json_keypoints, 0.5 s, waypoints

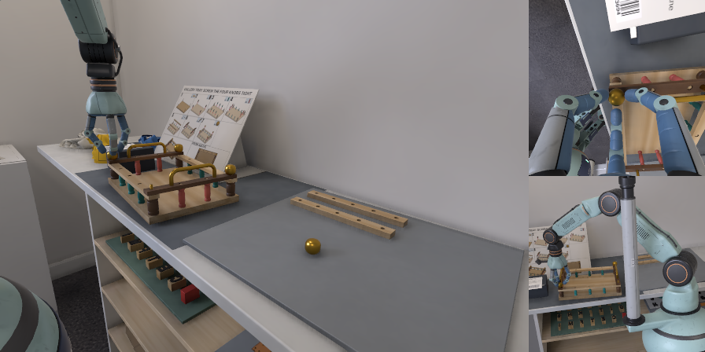R 315 487 103, 1 0 -100, 76 -65 0, 28, tips 0 -22 147, 19 11 146, -20 10 146. Base. Camera 33 -362 284, 69 66 -30, 70 -71 3
{"arm": {"points": [314.8, 486.5, 222.8, 297.1, 502.4, 102.7, 333.8, 471.1, 102.8], "thumb": [0.0, -22.3, 146.7], "index": [18.9, 11.1, 146.1], "middle": [-19.6, 10.4, 146.4]}, "base": [0.0, 0.0, 0.000]}

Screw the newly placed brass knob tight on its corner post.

{"arm": {"points": [314.2, 485.4, 222.6, 292.6, 477.1, 102.3, 338.0, 496.2, 102.9], "thumb": [0.0, -22.1, 146.7], "index": [18.9, 11.0, 146.1], "middle": [-20.2, 11.0, 146.3]}, "base": [-0.2, -0.2, 0.000]}
